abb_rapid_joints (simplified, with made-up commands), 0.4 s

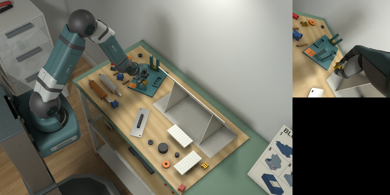R joints -9 35 125 -19 -17, 553 85 157, 7 -16 -98, 92 38 1, 7, tips 16 31 124, 15 62 126, 7 45 63. Torso joints 806. Base. Camera -35 -896 1467, 32 53 -78, 84 -55 -2
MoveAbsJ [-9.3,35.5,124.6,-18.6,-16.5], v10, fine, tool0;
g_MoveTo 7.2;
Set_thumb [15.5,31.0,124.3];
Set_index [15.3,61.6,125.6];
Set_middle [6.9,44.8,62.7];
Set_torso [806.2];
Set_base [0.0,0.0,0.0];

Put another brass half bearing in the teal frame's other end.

MoveAbsJ [-14.3,34.8,119.7,-12.6,-16.4], v150, fine, tool0;
g_MoveTo 0.0;
Set_thumb [16.5,48.1,119.3];
Set_index [18.3,44.7,119.7];
Set_middle [6.8,44.8,62.7];
